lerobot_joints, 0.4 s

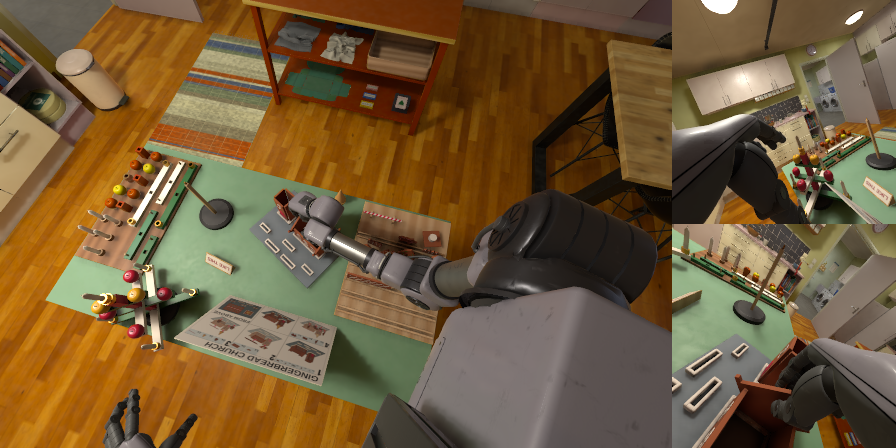R joints 0 2 77 -8 -38 15, 484 -301 116, 5 0 -100, 98 -17 5, 11, tips 15 34 124, 22 60 125, 5 60 125, -12 42 61, -27 39 55. L joints -29 6 140 13 -43 10, 394 238 394, 50 -28 -82, -87 -9 -49, 96, tips 15 12 123, 26 -105 124, 5 -106 125, -16 -106 122, -40 -102 103. Torso joints 714. Base. Head -59 69. Camera 189 -48 1001, 19 -31 -93, -85 -52 0
{"right_j1.pos": 0.2, "right_j2.pos": 1.7, "right_j3.pos": 77.2, "right_j4.pos": -7.8, "right_j5.pos": -38.0, "right_j6.pos": 15.3, "right_grip.pos": 12, "right_thumb_x.pos": 14.9, "right_thumb_y.pos": 33.9, "right_thumb_z.pos": 124.4, "right_index_x.pos": 21.6, "right_index_y.pos": 60.3, "right_index_z.pos": 125.3, "right_middle_x.pos": 5.0, "right_middle_y.pos": 59.7, "right_middle_z.pos": 125.2, "right_ring_x.pos": -11.6, "right_ring_y.pos": 41.7, "right_ring_z.pos": 60.5, "right_little_x.pos": -27.4, "right_little_y.pos": 38.8, "right_little_z.pos": 55.5, "left_j1.pos": -28.6, "left_j2.pos": 5.5, "left_j3.pos": 140.4, "left_j4.pos": 13.1, "left_j5.pos": -43.2, "left_j6.pos": 10.1, "left_grip.pos": 100, "left_thumb_x.pos": 15.0, "left_thumb_y.pos": 12.0, "left_thumb_z.pos": 123.1, "left_index_x.pos": 25.9, "left_index_y.pos": -105.4, "left_index_z.pos": 124.4, "left_middle_x.pos": 5.0, "left_middle_y.pos": -106.2, "left_middle_z.pos": 125.3, "left_ring_x.pos": -16.1, "left_ring_y.pos": -106.3, "left_ring_z.pos": 121.7, "left_little_x.pos": -39.7, "left_little_y.pos": -102.0, "left_little_z.pos": 103.2, "t1.pos": 713.7, "forward.pos": 0.0, "left.pos": 0.0, "turn_left.pos": 0.0, "pan.pos": -58.6, "tilt.pos": 68.8}

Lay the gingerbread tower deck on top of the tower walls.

{"right_j1.pos": 0.0, "right_j2.pos": 1.7, "right_j3.pos": 78.2, "right_j4.pos": -7.6, "right_j5.pos": -38.8, "right_j6.pos": 15.1, "right_grip.pos": 12, "right_thumb_x.pos": 15.0, "right_thumb_y.pos": 33.8, "right_thumb_z.pos": 124.4, "right_index_x.pos": 21.5, "right_index_y.pos": 60.8, "right_index_z.pos": 125.1, "right_middle_x.pos": 5.0, "right_middle_y.pos": 59.4, "right_middle_z.pos": 125.1, "right_ring_x.pos": -11.6, "right_ring_y.pos": 40.7, "right_ring_z.pos": 65.5, "right_little_x.pos": -27.4, "right_little_y.pos": 37.8, "right_little_z.pos": 59.5, "left_j1.pos": -28.6, "left_j2.pos": 5.5, "left_j3.pos": 140.4, "left_j4.pos": 13.1, "left_j5.pos": -43.2, "left_j6.pos": 10.0, "left_grip.pos": 100, "left_thumb_x.pos": 15.0, "left_thumb_y.pos": 11.9, "left_thumb_z.pos": 123.1, "left_index_x.pos": 25.9, "left_index_y.pos": -105.4, "left_index_z.pos": 124.4, "left_middle_x.pos": 5.0, "left_middle_y.pos": -106.2, "left_middle_z.pos": 125.3, "left_ring_x.pos": -16.1, "left_ring_y.pos": -106.3, "left_ring_z.pos": 121.7, "left_little_x.pos": -39.7, "left_little_y.pos": -102.0, "left_little_z.pos": 103.2, "t1.pos": 713.8, "forward.pos": 0.0, "left.pos": 0.1, "turn_left.pos": 0.0, "pan.pos": -58.5, "tilt.pos": 68.8}
